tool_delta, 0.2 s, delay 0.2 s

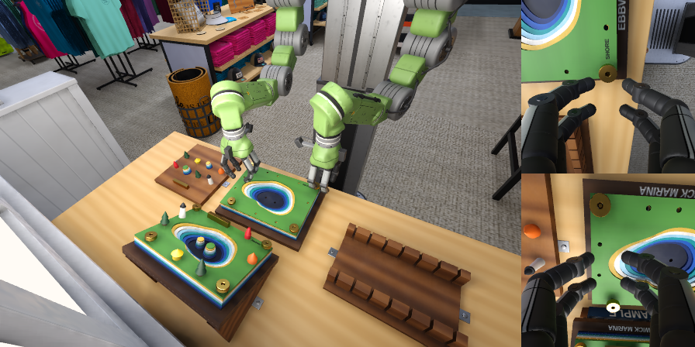R -112 527 526, -1 100 -2, 90 0 -43, 31, tips 18 -23 147, 18 24 147, -18 23 146, -18 -23 146. L 136 527 467, 3 100 -2, 56 0 83, 31, tips 18 23 147, 18 -23 147, -18 -23 146, -18 23 147. Base. Camera 622, -7 71 70, 100 10 0

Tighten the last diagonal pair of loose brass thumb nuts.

R481515500497499402499t500500500i500500500m500500500r500500500 L500500500500500500499t500500500i500499500m500500500r500500500 B500500500
